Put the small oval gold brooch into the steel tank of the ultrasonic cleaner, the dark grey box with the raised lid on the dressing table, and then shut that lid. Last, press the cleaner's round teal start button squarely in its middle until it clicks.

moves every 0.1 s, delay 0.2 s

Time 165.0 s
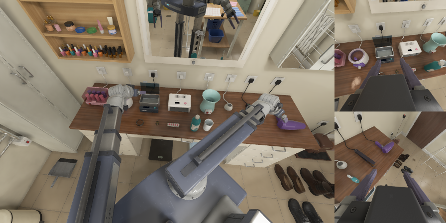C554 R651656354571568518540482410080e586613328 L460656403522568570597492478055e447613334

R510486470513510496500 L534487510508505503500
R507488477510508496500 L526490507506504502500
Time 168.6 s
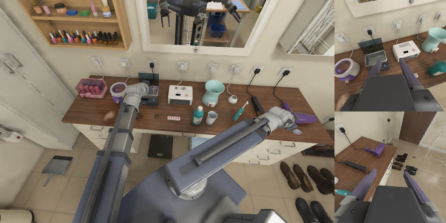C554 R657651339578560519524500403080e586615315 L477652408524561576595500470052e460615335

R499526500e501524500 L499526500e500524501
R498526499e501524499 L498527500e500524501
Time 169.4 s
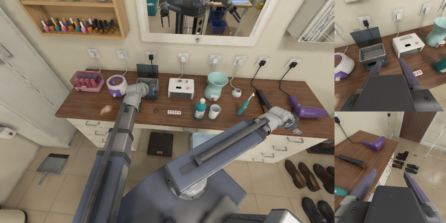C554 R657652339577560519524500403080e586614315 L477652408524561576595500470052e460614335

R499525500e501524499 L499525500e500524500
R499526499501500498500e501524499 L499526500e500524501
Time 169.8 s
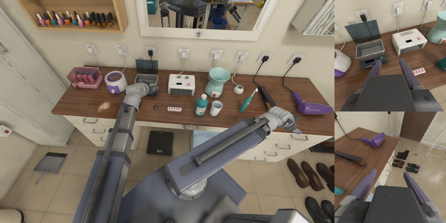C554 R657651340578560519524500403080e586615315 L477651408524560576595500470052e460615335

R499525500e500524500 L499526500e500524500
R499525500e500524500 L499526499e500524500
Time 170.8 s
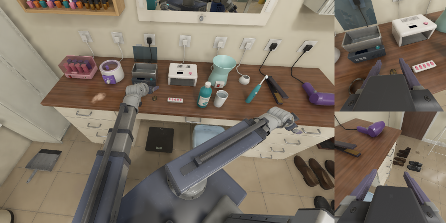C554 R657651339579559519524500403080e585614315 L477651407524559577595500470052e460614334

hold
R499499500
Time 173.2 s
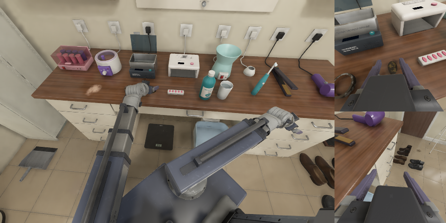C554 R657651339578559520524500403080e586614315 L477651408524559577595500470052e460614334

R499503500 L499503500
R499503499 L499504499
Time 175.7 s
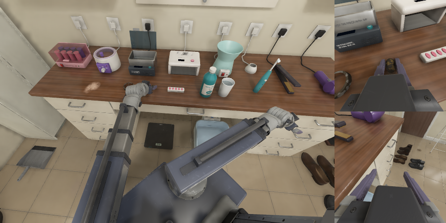C554 R657651340579559520524500403080e586613315 L477651407524559577595500470029e460613334

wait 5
L500499500
hold
hold
hold
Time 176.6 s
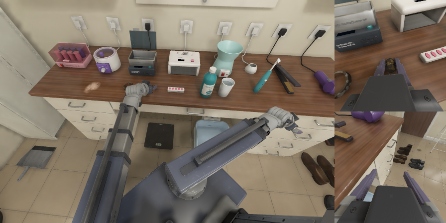C554 R657651340579559520524500403080e586614315 L477651408524559577595500470029e460614334

R499497500 L499498500
R499493500e500494500 L499494500e500494500
R499485499e500487500 L499486500e500487500
R499477499e500480500 L499478500e500480500
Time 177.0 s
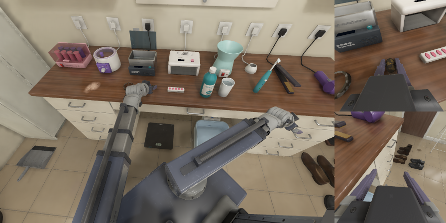C554 R657650340579558520524500403080e585613315 L477650408524559577595500470029e460613334

R499471500e498476499 L499472499e499476498
R499468500e497476499 L499468499e499476497
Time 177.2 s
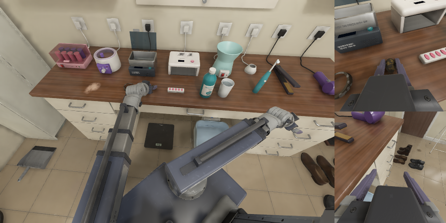C554 R657650339579559520524500403080e585612315 L477651408524559577595500470029e460612334

R499469500e498476499 L499469500e499476497
R499471500e499476500 L499471500e499476499
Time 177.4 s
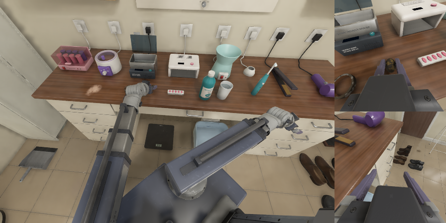C554 R657650340579558520524500403080e585612315 L477650408524558577595500470029e460612334

R499472500e500476500 L499473500e500476500
R499472499e500476500 L499473500e500476500
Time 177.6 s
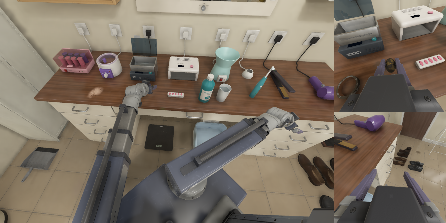C554 R657650340580557520524500403080e585614315 L477650408524558578595500470029e460614334

R499472499e500476500 L499473500e500476500
R499473500e501476500 L499474499e500476500
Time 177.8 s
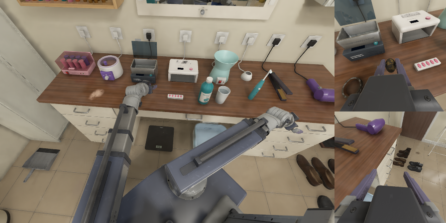C554 R657650340579557520524500403080e585612315 L477650408524558578595500470029e460612334

R499478500e502476501 L499479499e500476502
R499486500e502485501 L499487500e500485502
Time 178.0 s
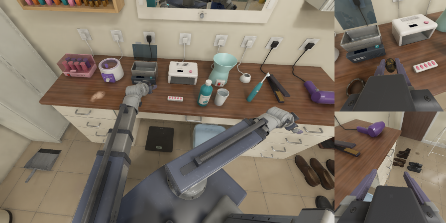C554 R657650339579557520524500403080e585612315 L477650408524558578595500470029e460612334

hold
hold
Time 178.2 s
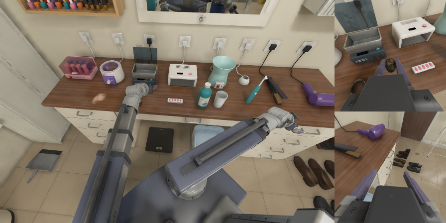C554 R657650340579559520524500403080e585613315 L477650408524559577595500470029e460613334

hold
hold
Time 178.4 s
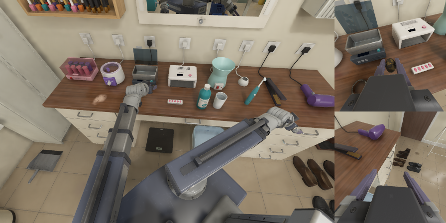C554 R657651340579559520524500403080e585614315 L477651408524559577595500470029e460614335

L492495511502497500500
L485492524504494500500
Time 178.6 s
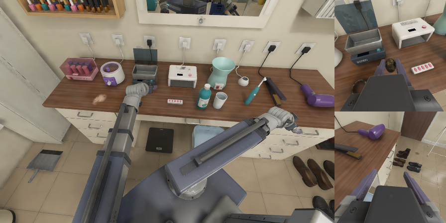C554 R657651340579559520524500403080e585614315 L477651408524559577595500470029e460614335

L478490538505492499500
L475489546505491499500
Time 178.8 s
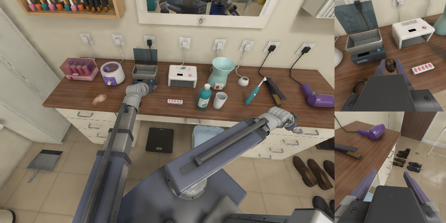C554 R657650340579559520524500403080e585614315 L476650409523558578596501471029e460614335

L475492551504491499500
L477495553502492499500
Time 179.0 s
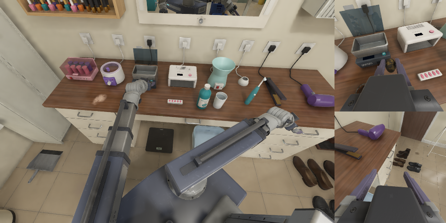C554 R657651340579559520524500403080e585614315 L472648416519556581597501476029e458614340

L479500553500493499500
L481504552497495499500
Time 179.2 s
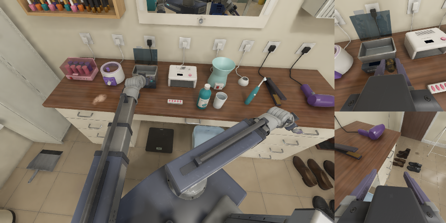C554 R657650340579559520524500403080e585614315 L467647426514553583598501482029e457614349

L485511550493496500500
L489518547489497501500
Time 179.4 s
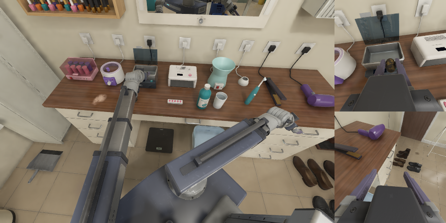C554 R657651340579559520524500403080e585614315 L463647437511553584599500487029e455614359

L494525535485498502500
L497528520482499502500
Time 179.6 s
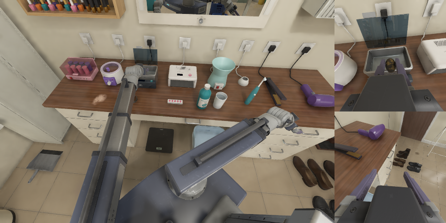C554 R657650340579559520524500403080e585614315 L460649447509556582599500490029e454614371

L500528508481500502500
L500527504481500501500
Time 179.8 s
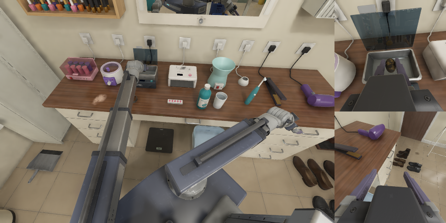C554 R657651339579559520524500403080e585614315 L458655456506566574600500492029e454614386

L500523503482500501500
L500519502484500501500
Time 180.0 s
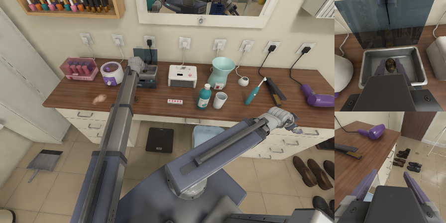C554 R657651339579559520524500403080e585614315 L459661458505576565600500492029e455614394

L500513500488500501500
L499508499492500501500
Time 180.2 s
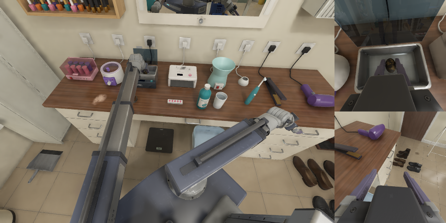C554 R657651339579559520524500403080e585614315 L459666458505583556600500492029e455614400

hold
L499501500
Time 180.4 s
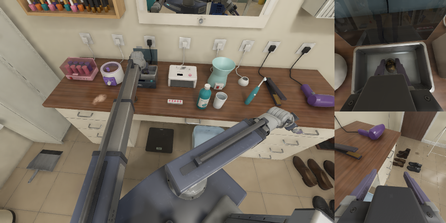C554 R657651339579559520524500403080e585614315 L459668458504586550600500492029e455614402

hold
hold
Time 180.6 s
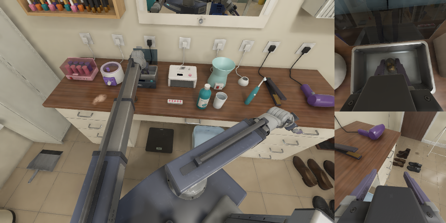C554 R657650339579559520524500403080e585614315 L459669458504588548600500492029e455614404

L499499500
hold
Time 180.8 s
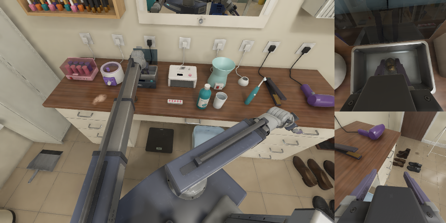C554 R657650340579559520524500403080e585614315 L459669458504588547600500492029e455614404

hold
hold
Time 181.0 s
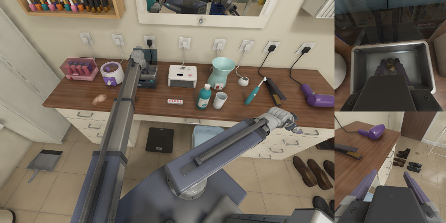C554 R657651339579559520524500403080e585614315 L459669458504588548600500492029e455614404

hold
hold
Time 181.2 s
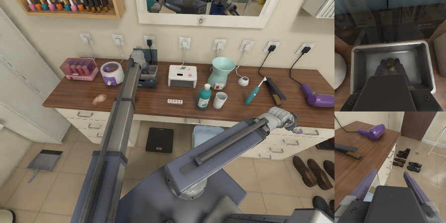C554 R657651339579559520524500403080e585614315 L459669458504588548600500492029e455614404

hold
hold
